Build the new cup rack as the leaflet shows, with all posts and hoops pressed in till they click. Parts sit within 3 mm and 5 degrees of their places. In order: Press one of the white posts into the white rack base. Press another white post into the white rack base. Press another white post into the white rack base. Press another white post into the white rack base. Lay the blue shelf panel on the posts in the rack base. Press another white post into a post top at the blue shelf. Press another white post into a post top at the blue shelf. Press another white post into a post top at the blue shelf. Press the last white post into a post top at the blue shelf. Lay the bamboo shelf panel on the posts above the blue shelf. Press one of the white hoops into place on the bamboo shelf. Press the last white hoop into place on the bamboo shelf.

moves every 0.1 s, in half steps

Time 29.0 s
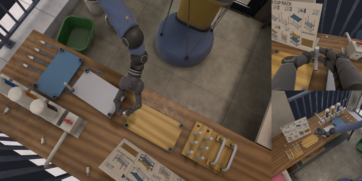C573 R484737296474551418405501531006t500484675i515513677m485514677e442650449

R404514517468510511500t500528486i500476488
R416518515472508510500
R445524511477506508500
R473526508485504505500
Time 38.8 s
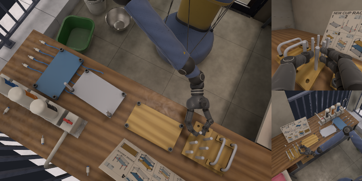C573 R577752273504528404400500496015t500481676i515519678m485519678e489660403

Rt500504500i500496500m500496500
Rt500504500i500496500m500496500
Rt500499500i500496500m500496500
Rt500505498i500496499m500496499
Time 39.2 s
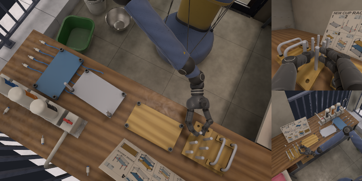C573 R577752273504528404400500496011t500482677i515515678m485516678e489660403

Rt500518492i500488495m500487495
Rt500530484i500480490m500479490
Rt500530483i500477489m500476488
R502490499t500530483i500476488m500475488
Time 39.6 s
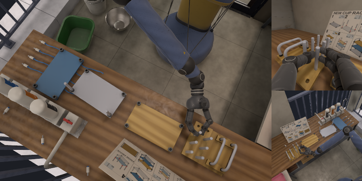C573 R577752273504528404400500496006t500486675i515515678m485515678e489660403

R502474499t500529484
R496462506504502501500
R482456515511506500500
R458458526520508501500
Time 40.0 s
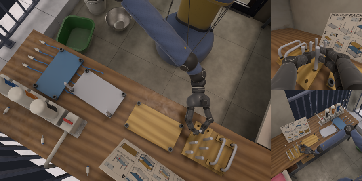C573 R574745275502533406400500498006t500486675i515515677m485515678e486657406

R433464539528512501500
R416472551534514501500
R409480554536514500500
R409486554535516498500
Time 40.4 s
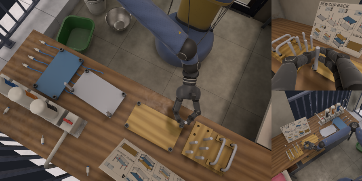C573 R555740286494554416400500507006t500486675i515515677m485515678e473654415

R407490554537516497500
R407492554533516499500
R407492554521516499500
R408494556511516500500e455484546
